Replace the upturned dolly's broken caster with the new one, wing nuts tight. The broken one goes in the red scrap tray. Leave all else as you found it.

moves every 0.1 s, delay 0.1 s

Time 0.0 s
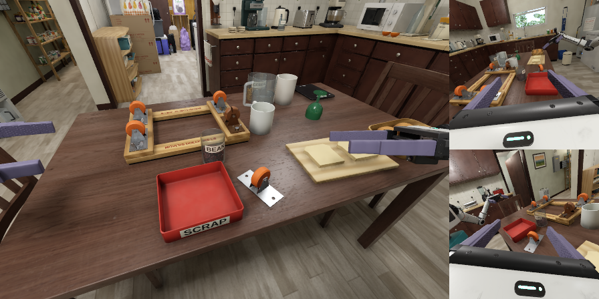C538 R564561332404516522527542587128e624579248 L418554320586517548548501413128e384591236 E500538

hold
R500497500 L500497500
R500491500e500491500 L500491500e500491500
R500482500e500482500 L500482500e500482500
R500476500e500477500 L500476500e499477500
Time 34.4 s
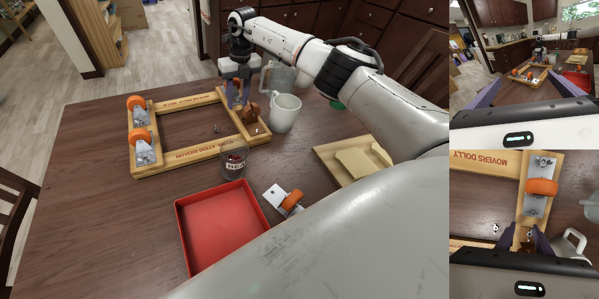C551 R513609391500600499594500534047e558545331 L384549271553517583584501446128e395586181 E471550

R485499490
R488499484
R495499481
R508500478
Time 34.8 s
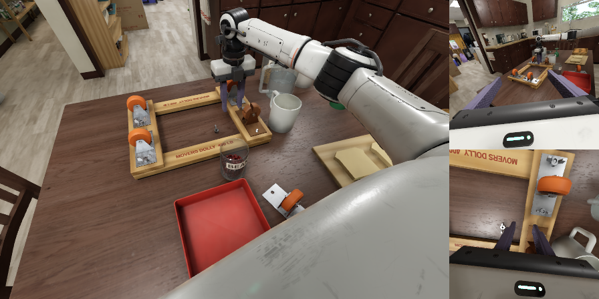C551 R508609386500600501594499534047e558546331 L384549271553517583584501446128e395586181 E471550

R517500477
R519500486
R516500497
R514501505
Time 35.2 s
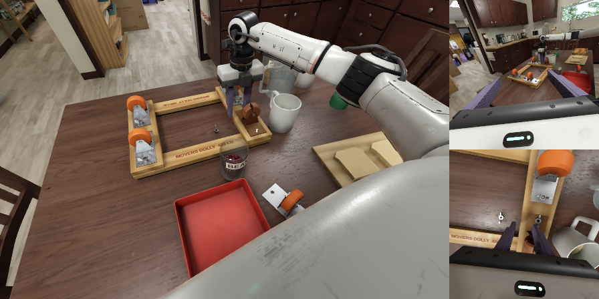C551 R514609380499600501594500534045e571548329 L384549271553517583584501446128e395586181 E471550

R514501509
R511500515
R505500518
R497500516
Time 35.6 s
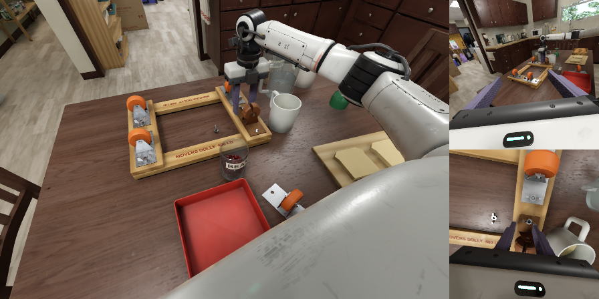C551 R518609385500600500594500534046e569547330 L384549271553517583584501446128e394586181 E471550

R494500511500501500500
R501502505500508500500
R510504500501515500484
R509506499501518500500
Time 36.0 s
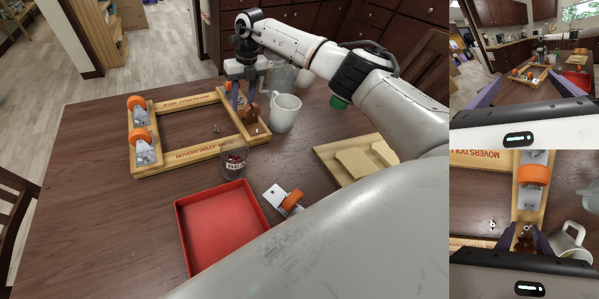C551 R519610388500600500597500523046e567547330 L384549271553517583584501446128e395586181 E471550

R503506500500517500500
R499504500500511500500
hold
hold
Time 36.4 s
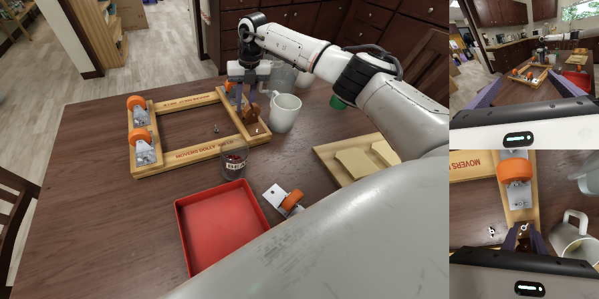C551 R520612388500600500600500506030e568548330 L384549271553517583584501446128e394586181 E471550

hold
hold
R500500500500500500470
hold
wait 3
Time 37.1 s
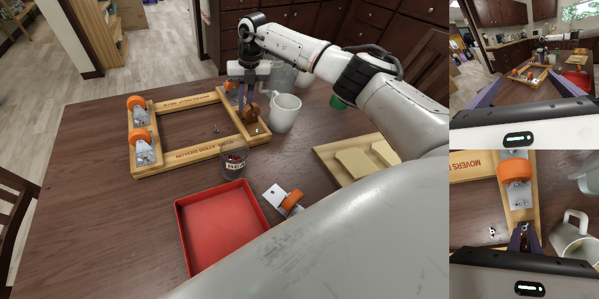C551 R520612388500600500600500506014e568548330 L384549271553517583584501446128e394586181 E471550

hold
R501499500500496500500
R501497500500488500500
R501497500500487499500
hold
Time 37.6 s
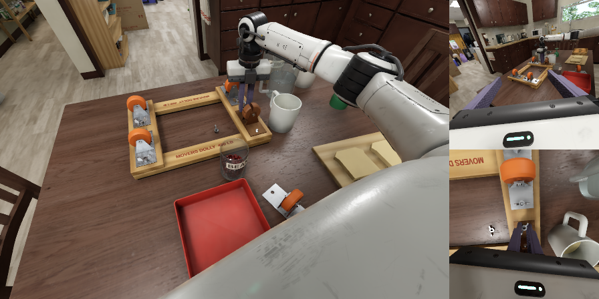C551 R520611388499600500599501515014e568548330 L384549271553517583584501446128e395586181 E471550

R499500500500498500500
hold
hold
R497490498
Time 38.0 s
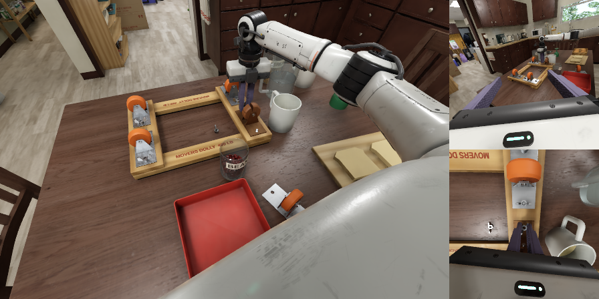C551 R520611388500600500598500521014e568547330 L384549271553517583584501446128e394586181 E471550

R492481496500501500500
R477485491500503500500
R461495485499505500500
R451505479499507500500
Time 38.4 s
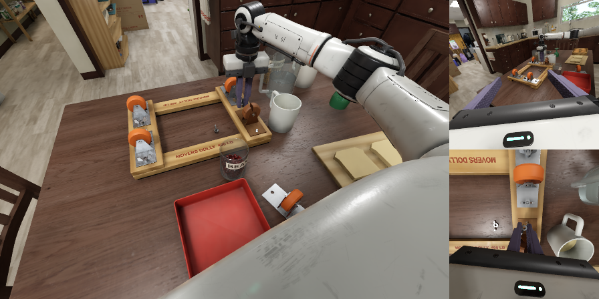C551 R515605386500600501598500519014e566545330 L384549271553517583584501446128e394586181 E471550

R448510474500509500500
R449514472500509500500
R452515473500509500500
R460520478500507501500
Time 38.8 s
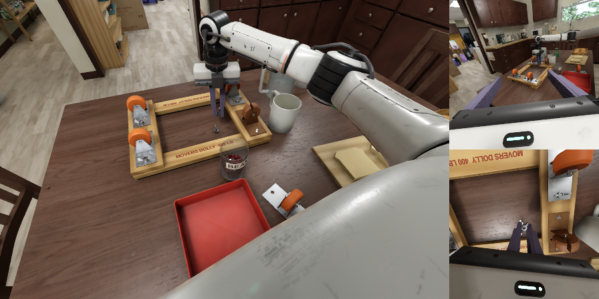C551 R494609375500600500600500507014e553548330 L384549271553517583584501446128e394586181 E471550

R471525484500505501500
R485528491
R494526497
R499520500
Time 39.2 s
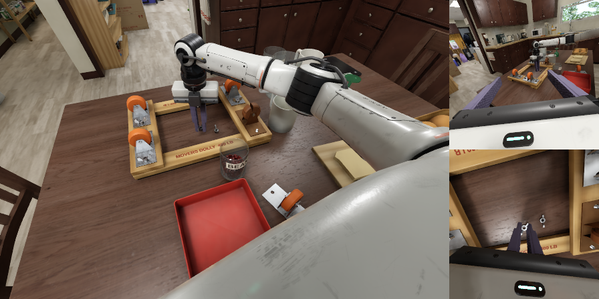C551 R481619368500600500600500499014e544553328 L384549271553517583584501446128e395586181 E471550

R500513500500500500516
R500506500
hold
hold
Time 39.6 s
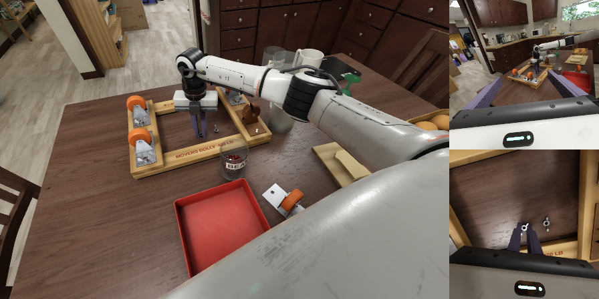C551 R480625368500600500600500499014e543556328 L384549271553517583584501446128e394586181 E471550

hold
hold
R500500500
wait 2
R500489500
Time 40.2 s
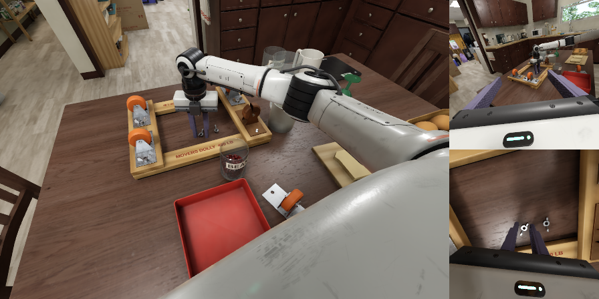C551 R480625368500600500600500499030e544556328 L384549271553517583584501446128e394586181 E471550

R501475500501500500500
R505462501504499502500
R511454501508497503540
R518449502514493504540
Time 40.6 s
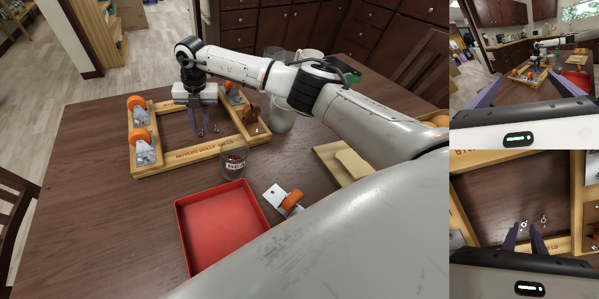C551 R481616368499600503600501499030e547552329 L384549271553517583584501446128e395586181 E471550

R525447503519491505540
R533450504524489506540
R540455504527488505540
R549470502527489504524
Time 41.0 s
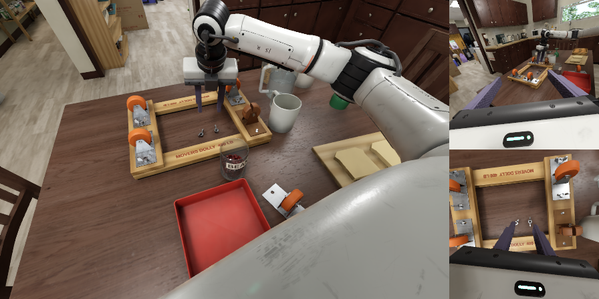C551 R492593369489595530599507513059e570545330 L384549271553517583584501446128e395586181 E471550

R554484501526490503500
R553493500522492502500
R546497498517494501500
R536503499511496500500
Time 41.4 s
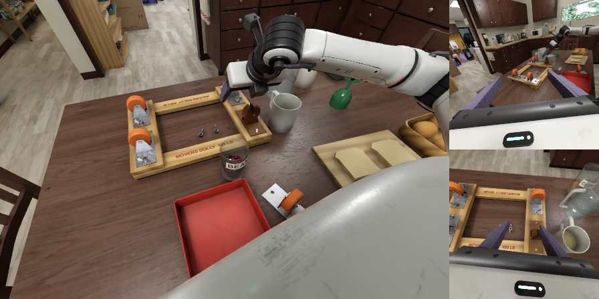C551 R514584370478576561595504530083e602543317 L384549271553517583584501446128e394586181 E471550

R526509502506498500500
R514511504503499500500
R504510504
R500506503
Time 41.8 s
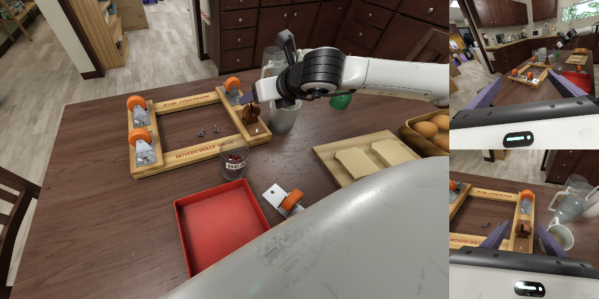C551 R526587371475568569594500534083e615541305 L384549271553517583584501446128e394586181 E471550

R499503501
R500502501
hold
hold
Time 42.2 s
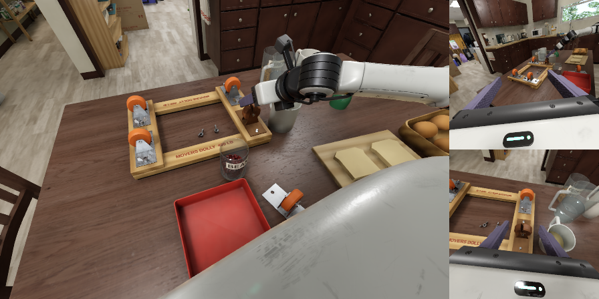C551 R525589371475568569594500534083e615541305 L384549271553517583584501446128e394586181 E471550

hold
R499509503
R498519507
R497526510
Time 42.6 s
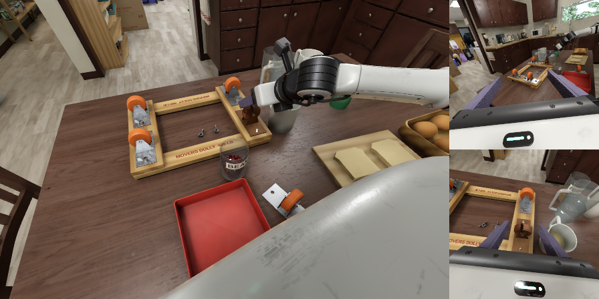C551 R525593373475568569594500534083e614542306 L384549271553517583584501446128e394586181 E471550

R496529512
R496527511500500499500
R497522508
R498515506500500500500
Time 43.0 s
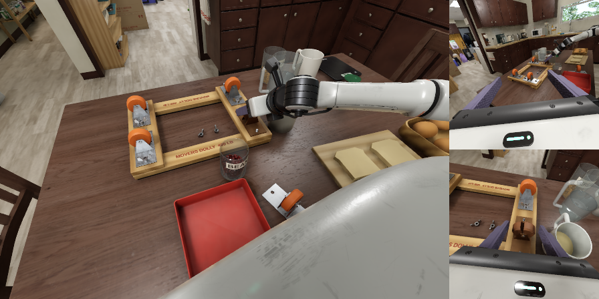C551 R524603377476568569594499534083e612546308 L384549271553517583584501446128e394586181 E471550

R499510504
R500505502
hold
hold
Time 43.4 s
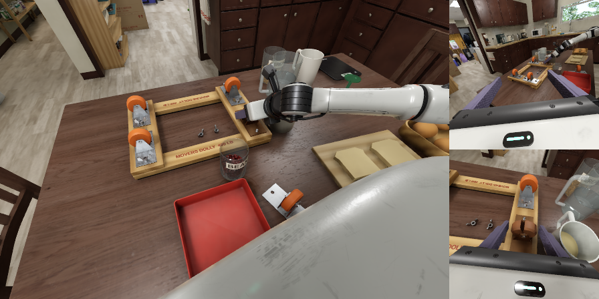C551 R523607379475568569594500534083e610548309 L384549271553517583584501446128e394586181 E471550

R500500500500500500460
R500500500500500500460
R500500500500500500460
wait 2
R500500500500500500460
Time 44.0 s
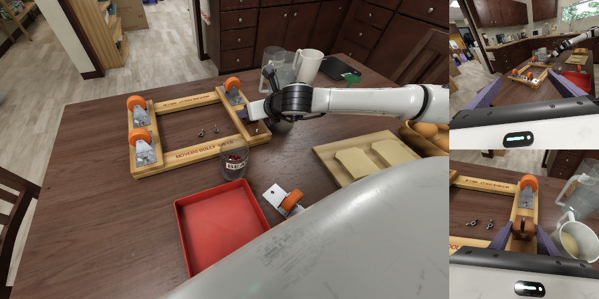C551 R523607379475568569594500534062e610548309 L384549271553517583584501446128e394586181 E471550

R500500500500500500490
R500500500500500500490
R500500500500500500490
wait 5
R500494500
R500488500
R500478500
R500470500
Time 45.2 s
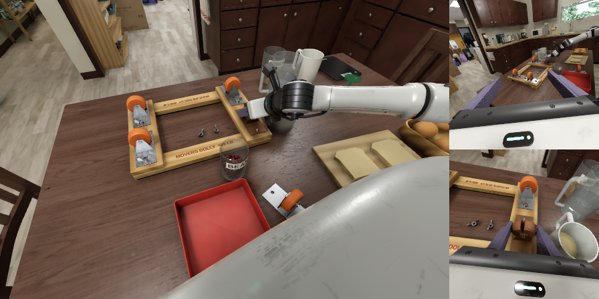C551 R523604378476569569594500534062e611547309 L384549271553517583584501446128e394586181 E471550

R500459500
R499450500
R499446500
R500448501e497488504
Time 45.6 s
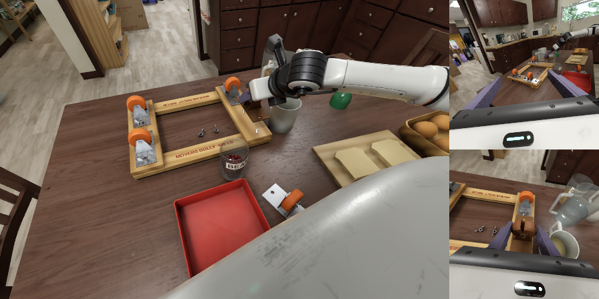C551 R523588378476569569594500534062e611543309 L384549271553517583584501446128e394586181 E471550

R500456500e497488504
R500464500
R500474500
R500483501
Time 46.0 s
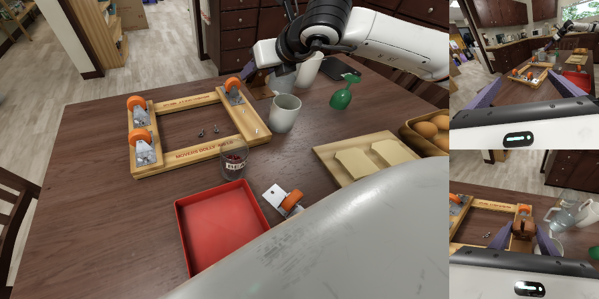C551 R523569378475569569594500534062e610539311 L384549271553517583584501446128e395586181 E471550

R500491501
hold
hold
hold
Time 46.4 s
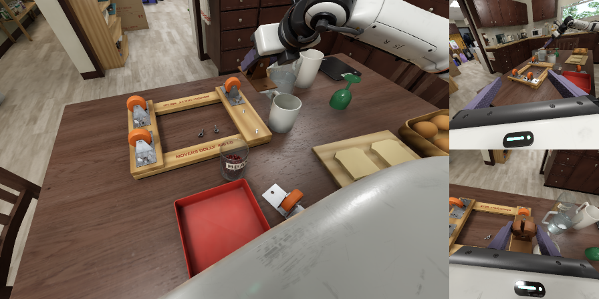C551 R523564379475568569594500534062e609538311 L384549271553517583584501446128e395586181 E471550

hold
B499500499
B492500490
B479501474
R502498498 L502499499 B465501457
L502498499 B455502445
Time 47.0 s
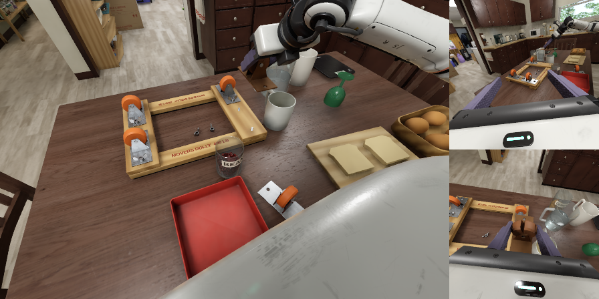C551 R523565379476569568594499534062e609538311 L384549271553518583584500446128e395586180 E471551

R502499498 B449503437
R501499499 L500500500 B447503435
B451503439
R500499500 B459502449
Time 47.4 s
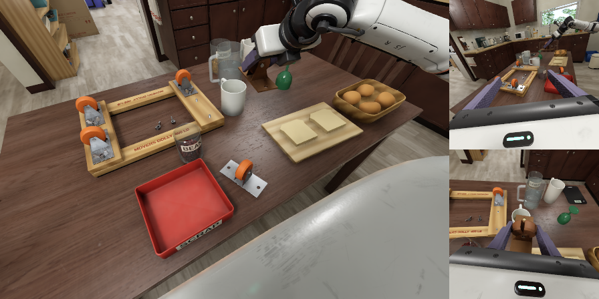C551 R524564379475568569594500534062e613538307 L384549271553517583584501446128e395586181 E471550

B471501463
R498500501 L498501500 B485501481
R498500501
R496500501 L498502500
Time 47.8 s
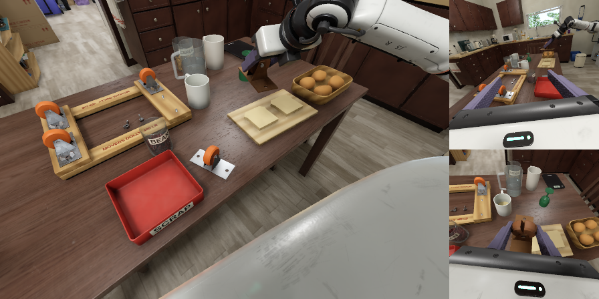C550 R523564379475568569594500534062e609538311 L384549271553517583584501447128e394586181 E471550

R498500501
hold
L500499499
hold
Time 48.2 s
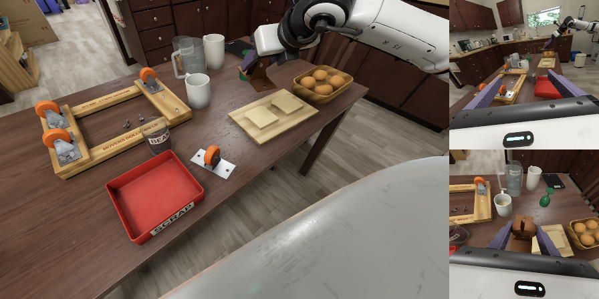C551 R523564379475568569594500534062e609538311 L384549271553517583584501446128e395586181 E471550

hold
R499500498
R492503492500498500500
R483507485500496500500
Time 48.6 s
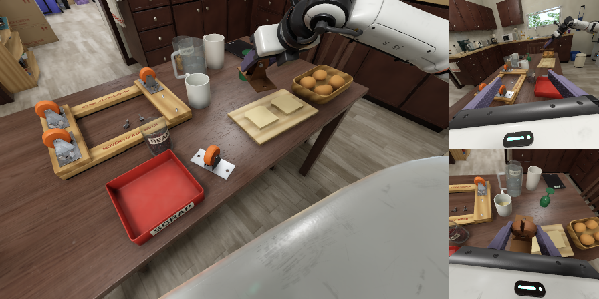C551 R522565377475568568594500535062e609538312 L384549271553517583584501446128e395586181 E471550

R473511477500492500500
R465515469500488500500
R459518463500483500500
R455519459500478500500
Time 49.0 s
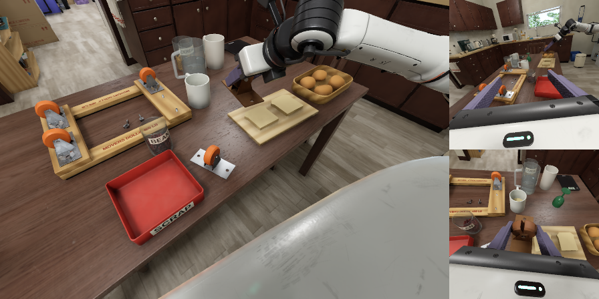C551 R507572365463568563586499551062e605541315 L384549271553517583584501446128e395586181 E471550

R453521457499475500500
R452521457499473501500e490507506
R452520456500471501500e487506507
R454519455500471500500
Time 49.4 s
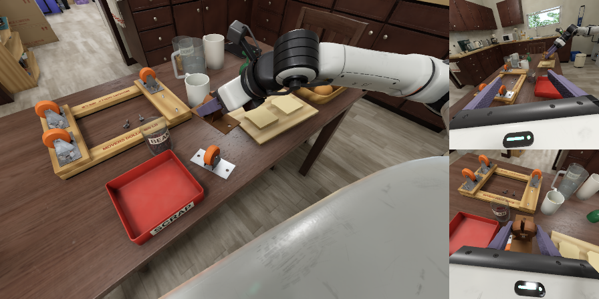C551 R486581346441568544560500580062e600545318 L384549271553517583584501446128e395586181 E471550

R455520455500472500500
R455520455500473501500
R456520456500475501500
R458519458500477500500e466511513
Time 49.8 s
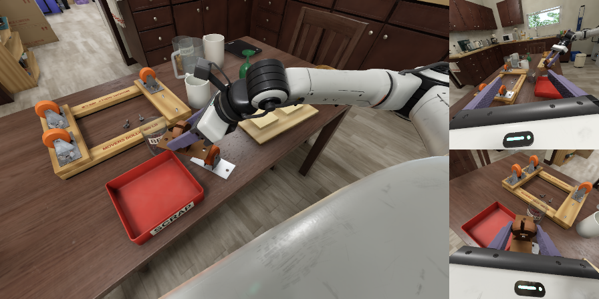C551 R469589329430568520527500596062e593550321 L384549271553517583584501446128e395586181 E471550

R463518463500482500500
R468515469500487500500
R476515475499491500500
R482514482500494500500
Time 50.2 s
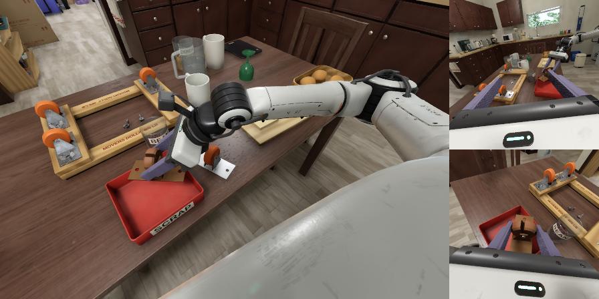C551 R454596313427569502503500600062e578555326 L384549271553518583584501446128e395586181 E471550

R489511489
R495508494
R499505499
R500502500
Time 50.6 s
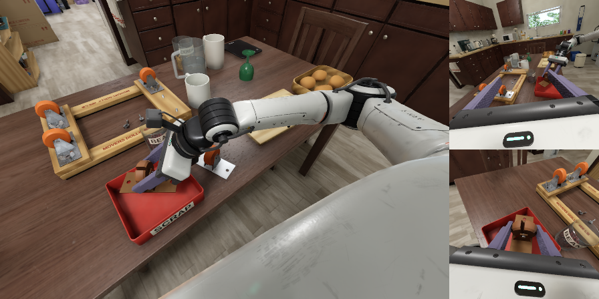C551 R450601309427569499499500600062e572560326 L384549271553517583584501446128e395586181 E471550

R500500500
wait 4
R500499501
R499499501
hold
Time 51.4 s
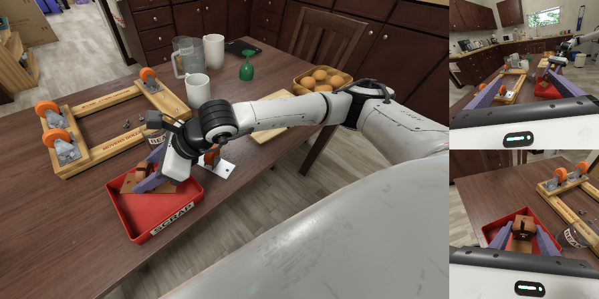C551 R450602309427569500499500600062e572560326 L384549271553517583584501446128e395586181 E471550

hold
hold
R501512500
R501524499
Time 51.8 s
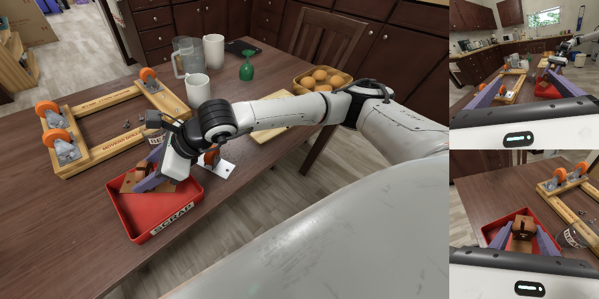C551 R449602310427568500499500600062e572560326 L384549271553517583584501446128e395586181 E471550

R501531498
R501530499e502512495
R501523499e502508496
R500515499500500500517
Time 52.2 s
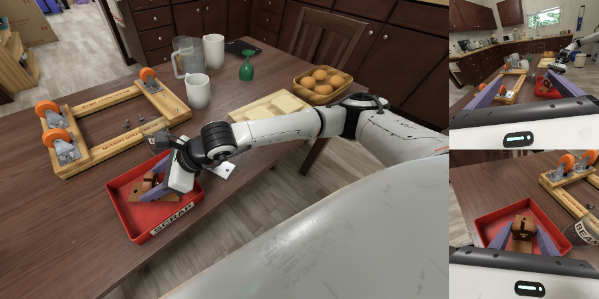C551 R450615309427568500499500600062e572565324 L384549271553517583584501446128e395586181 E471550

R500507500
hold
hold
hold
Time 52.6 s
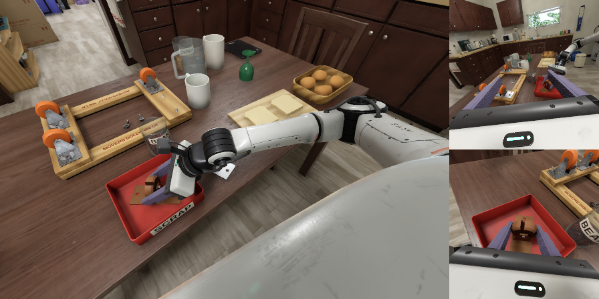C551 R449618309427568500499500600072e573567323 L384549271553517583584501446128e395586181 E471550

hold
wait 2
R504489500
R508477500
R513465502500502501500
